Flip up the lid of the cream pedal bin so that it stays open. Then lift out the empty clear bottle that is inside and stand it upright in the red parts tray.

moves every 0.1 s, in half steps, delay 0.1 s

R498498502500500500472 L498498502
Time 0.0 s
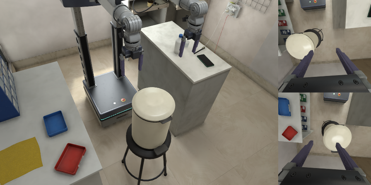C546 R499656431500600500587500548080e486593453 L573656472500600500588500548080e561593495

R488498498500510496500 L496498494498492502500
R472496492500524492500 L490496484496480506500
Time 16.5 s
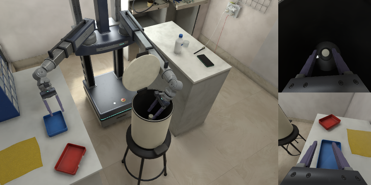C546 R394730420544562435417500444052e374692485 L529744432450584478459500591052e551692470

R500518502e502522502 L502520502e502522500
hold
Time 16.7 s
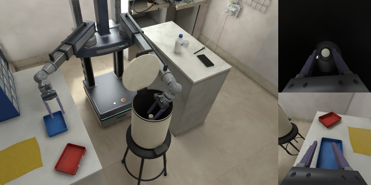C546 R394735420544562435417500444052e374696485 L529749432450583478459500591052e551696470

hold
hold
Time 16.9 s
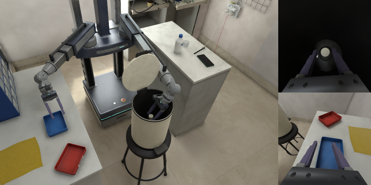C546 R394736420544561434417500444052e374697485 L529751433453586479459500591052e550697469

L498488498
R502498500
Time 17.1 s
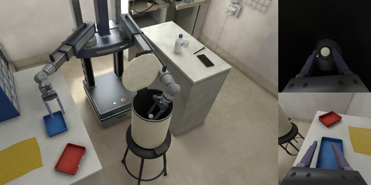C546 R394736420544561434417500444052e374697485 L530751432454586479458500591052e549697469

L498486500496502510474
hold
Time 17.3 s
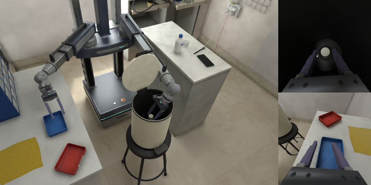C546 R394736420544561434417500444052e374697485 L529751433453586478459500591052e549697469

hold
L500490500498500508500
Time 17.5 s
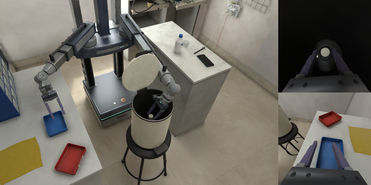C546 R394736420544561434417500444052e374697485 L529751432453585478459501591052e550697469

R500498500
hold
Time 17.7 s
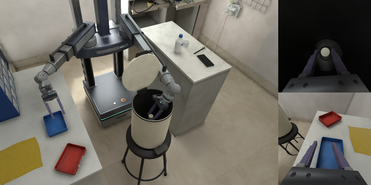C546 R394736420544561434417500444052e374697485 L529751433453585478459501591040e549697469

L502490500
hold
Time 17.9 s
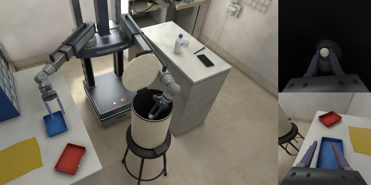C546 R394736420544561434417500444052e374697485 L529750432452585478459500591029e550697470

hold
L504492500498500506496
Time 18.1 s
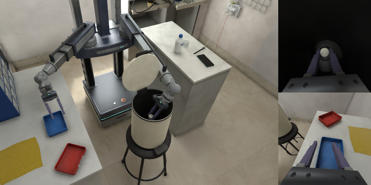C546 R394736420544561434417500444052e374697485 L529750432452585478459500591029e550697470

hold
hold
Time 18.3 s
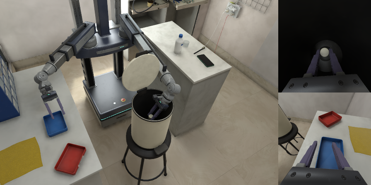C546 R394736420544561434417500444052e374697485 L529750432452585478459500591029e550697470

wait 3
L504492502
R502490502e502494502 L504488502e510494500
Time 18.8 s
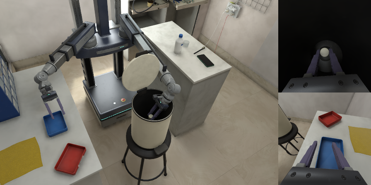C546 R394736420544561434417500444052e374697485 L529750432451584477459500591029e550697470

R502482502e502486502 L506480502e510486500
R502472502e502476500 L506470502e508476500
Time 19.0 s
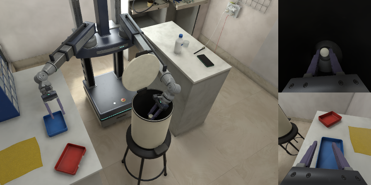C546 R394735420544561434417500444052e374697485 L529749432451584477459500591029e550697470

R500466502e502468500 L502464502500500502500e504468500
R500458502e502460500 L500458502e500460500
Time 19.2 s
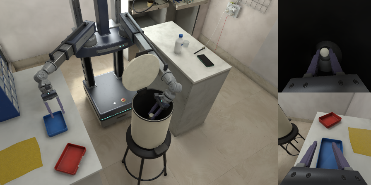C546 R395733420544561434417500444052e375695485 L529747432450583477459500591029e551695470

R500450502e500456502 L500450502e500456500
R500442502e500452502 L500444502e502452502
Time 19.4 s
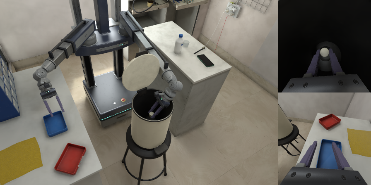C546 R394729420544562434417500444052e375691485 L529743432450584478459500591029e551691470

R500436500e498450504 L500436502e506450502
R500436500e500450504 L500436502e506450502
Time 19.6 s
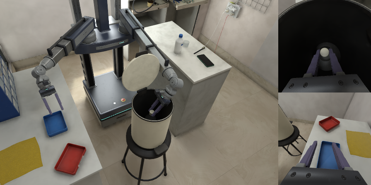C546 R394724420544561434417500444052e374686485 L529737432449583477459500591029e551686470

R500438502e500450504 L502438502e504450502
R500440502e500450504 L502438502e502450500
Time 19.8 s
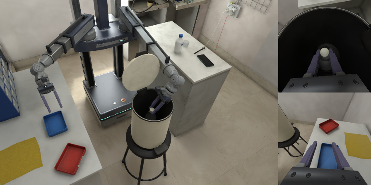C546 R394718420544560434417500444052e374681485 L529732432449583477459500591029e552681470

R500442502e502450502 L500440502e500450500
R502440502e502450502 L500438500e502450500
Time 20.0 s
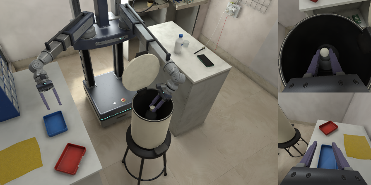C546 R394713420545560434417500444052e374676485 L529727432448582477459500591029e552676470

R502440502e502450502 L500440500e500450500
R502440502e502450502 L502440502e502450500
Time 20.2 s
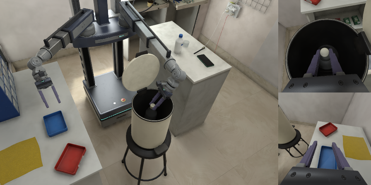C546 R394708420545560434417500444052e374671485 L529722432448582477459500591029e552671470

R500440500e500450502 L500440502e500450502
R500440502e500450502 L500440502e500450502
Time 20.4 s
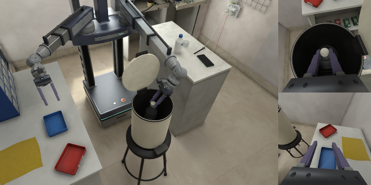C546 R394703420545560434417500444052e374666485 L529717432448582477459500591029e552666470

R500440502e500450502 L500438502e502450500
R500440502e502450502 L500438502e502450502
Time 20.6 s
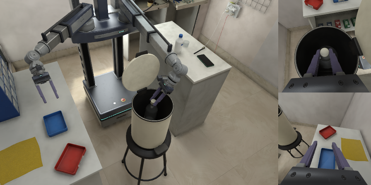C546 R394698420545560433417500444052e374661485 L529712432448583477459500591029e552661470

R500440502e500450502 L502438502e502450500
R500444502e502450500 L500442502e500450500
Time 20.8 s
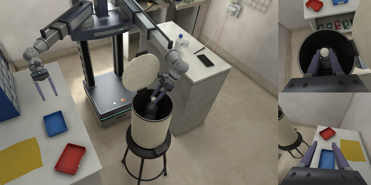C546 R394693420545560433417500444052e374656485 L529707432448582477459500591029e552656470

R502442502e502450502 L500442502e500450500
R502442502e502450502 L500442502e500450500
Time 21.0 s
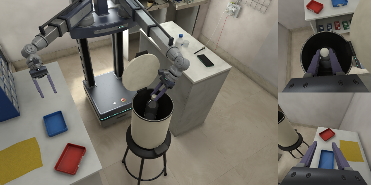C546 R394688420544560434417500444052e374651485 L529702432448583477459500591029e552651470

R502442502e502450502 L502440500e502450500
R500440502e500450502 L502438500e502450500
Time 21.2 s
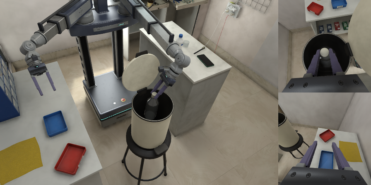C546 R394683420544560434417500444052e374646485 L529697432449583477459500591029e552646470

R500440502e500450502 L500440502e502450500
R500438502e500450502 L500438502e502450502
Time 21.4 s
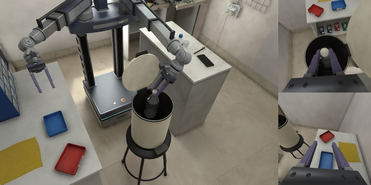C546 R394678420545560434417500444052e374641485 L529692432448582477459500591029e552641470

R500442502e502450500 L500442502e500450500
R500440502e500450502 L500438502e502450500
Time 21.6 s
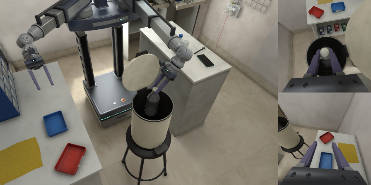C546 R394673420545560433417500444052e374636485 L529687432448582477459500591029e552636470

R500442502e502450500 L500440502e500450500
R502442502e502450502 L500440502e502450500
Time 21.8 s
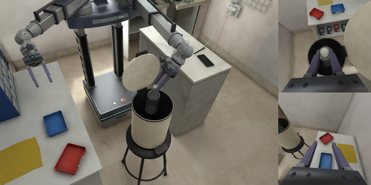C546 R394668420545560434417500444052e374631485 L529682432448582477459500591029e552631470

R502442502e502450502 L502440502e502450500
R502440502e502450502 L500440502e502450500
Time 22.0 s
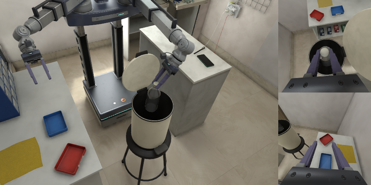C546 R394663420544560434417500444052e374626485 L529677432448583477459500591029e552626470

R500442502e500450500 L500442502e500450500
R500448502e502450498 L500448502e496450498
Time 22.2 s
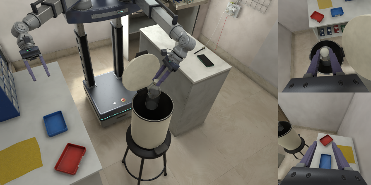C546 R394658420545560434417500444052e374621485 L529672432448582477459500591029e552621470

R500458502e504454496 L502456502e494454498
R502468502e504466498 L502466502e496466498
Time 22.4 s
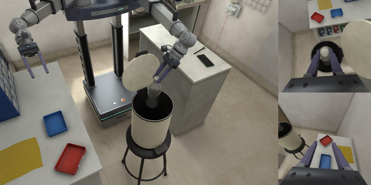C546 R394654420544561434417500444052e374616485 L529667432449583477459500591029e552616470

R500478502e502480500 L502478502e498480500
R500488502e500490500 L500488502e498490500
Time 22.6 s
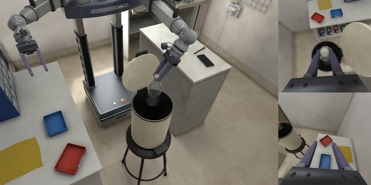C546 R394651420544562435417500444052e375612485 L529664432450584478459500591029e551612470

hold
hold
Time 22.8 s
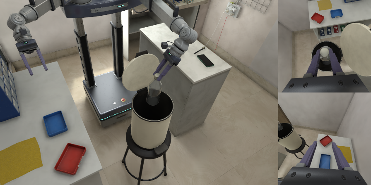C546 R394650420544562435417500444052e374611485 L529664432450584478459500591029e551611470

hold
R502496502 L484498490500498500500
L466500478500496498500
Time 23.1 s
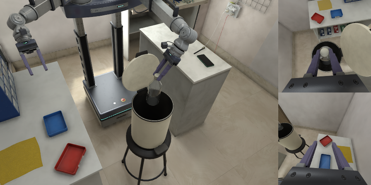C546 R394650420544562435417500444052e374611485 L529664432450584477459500591029e551611470

L439500461500494498500
L423500453500490498500
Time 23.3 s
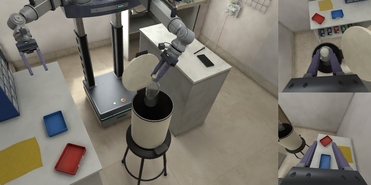C546 R394650420544562434417500444052e374611485 L525664429451584477457500590029e548611468

L409500447500488498500
L405498445500488498500
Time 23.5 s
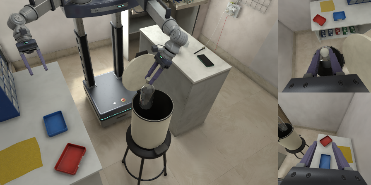C546 R394650420544562434417500444052e374611485 L517664424452584476454500589029e541611465

L399498447498488500500
L397496451498488500500
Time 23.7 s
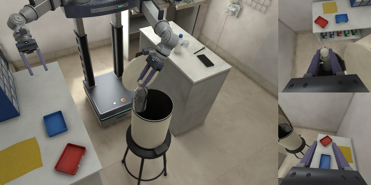C546 R394650420544562435417500444052e375611485 L507664419454585474451500587029e532611461

L395496455498488500500
L395496457500488502500
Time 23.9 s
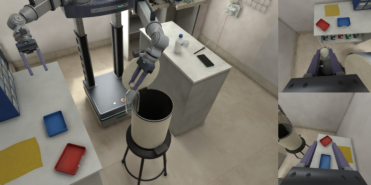C546 R394650420544562435417500444052e375611485 L497664414455585471447501585029e523611457

L393496461500486502500
L395498463500486500500
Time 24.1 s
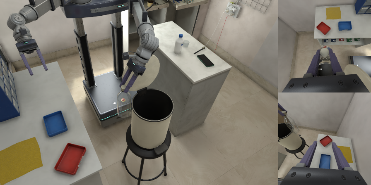C546 R394650420544562434417500444052e375611485 L487664409456584470444500583029e513611454

L394498469500488500500
L390496470500488500500
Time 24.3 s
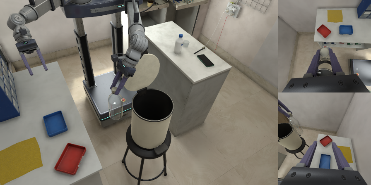C546 R394650420544562434417500444052e374611485 L476664406458585468440500580029e503611452

L390496474498488500500
L388496476498486500500
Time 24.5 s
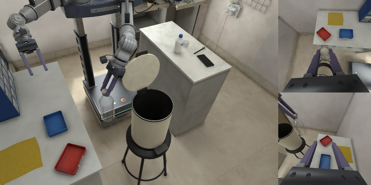C546 R394650420544562434417500444052e374611485 L465664403459585466437500577029e493611450

L390496480498488500500
L388496484500488502500
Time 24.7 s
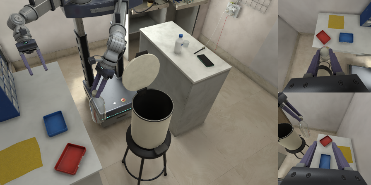C546 R394650420544562434417500444052e374611485 L454664401461585464433501575029e483611449

L390496488500488502500
L388496492500486502500
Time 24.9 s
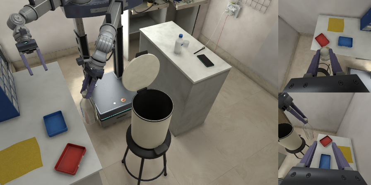C546 R394650420544561434417500444052e374611485 L444664399462585463431500572029e472611448

L394498497500488500500
L402496499500488500500
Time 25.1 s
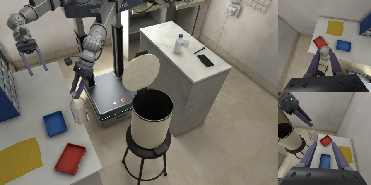C546 R394650420544562435417500444052e375611485 L433664398463584461427500569029e462611448

L426496501
L450496501498494500500
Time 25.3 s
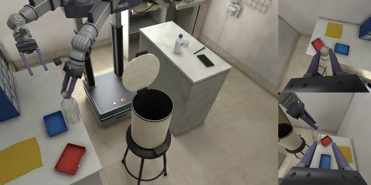C546 R394650420544561434417500444052e375611485 L423664398465585460425500566029e452611448

L476496502
hold
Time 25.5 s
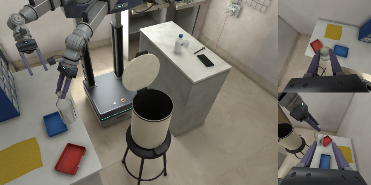C546 R394650420544561434417500444052e375611485 L419664398466584459424500565029e447611448

hold
hold
hold
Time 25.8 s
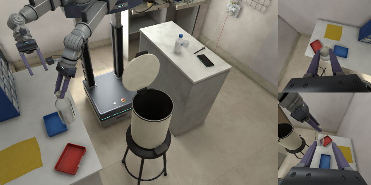C546 R394650420544561434417500444052e375611485 L418664398466584459424501565029e445611449

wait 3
R502500502 L504500502
R502508502e500512500 L504508502e502512500
R502520502e500524500 L502520502e500524500
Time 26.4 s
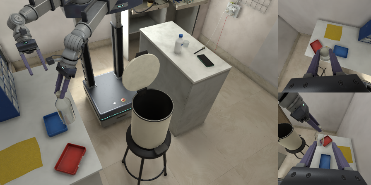C546 R394650420544561434417500444052e375611485 L418664398466584459424501565029e445611449

R502534502e500536500 L500534502e498536498
R502546502e502544498 L500548502e496544496
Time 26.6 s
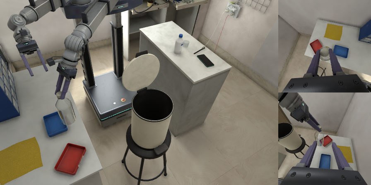C546 R394652420544562435417500444052e375613485 L419666398466584459424501565029e445613449

R502558502e502550496 L502558502e496550494
R500560502e502550496 L502562502e496550492
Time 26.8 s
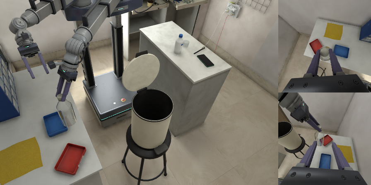C546 R394656420544562435417500444052e375617485 L418671398466584459424501565029e445617448

R500558502e502550496 L502560502e496550494
R500554502e500550498 L502556502e498550498
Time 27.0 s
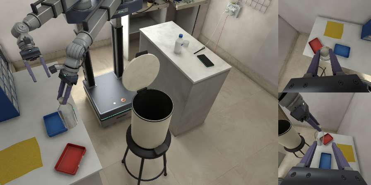C546 R394662420543563435417500444052e375623484 L419676398467585460424501565029e445623448

R502550502e500550500 L502552502e500550500
R502552502e502550500 L502554502e500550498
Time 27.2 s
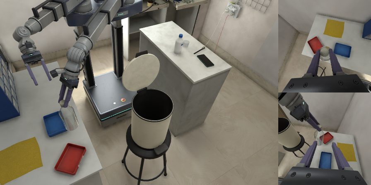C546 R394667420543563436417500444052e375628484 L419681398467586460424501565029e445628448

R502552502e502550500 L502554502e500550498
R502552502e502550500 L502556502e498550498
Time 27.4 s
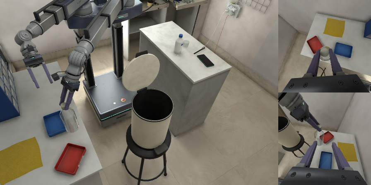C546 R394672420543563435417500444052e375633484 L419686398467585460424501565029e445633448

R502552502e502550500 L500556502e498550498
R502552502e500550500 L500554502e498550498
